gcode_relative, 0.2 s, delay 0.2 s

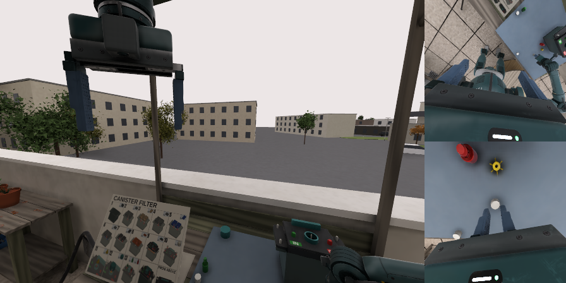R 296 -403 72, 0 0 -100, -34 -94 0, 24. L 352 20 607, 0 0 -100, 0 -100 0, 110. Base. Camera 118 -27 607, 95 -29 -14, -29 -96 0

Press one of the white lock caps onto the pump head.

T1 G91 G1 X-0.2 Y0.2 Z-19.7 A0.0 B0.0 C0.0 S40.3
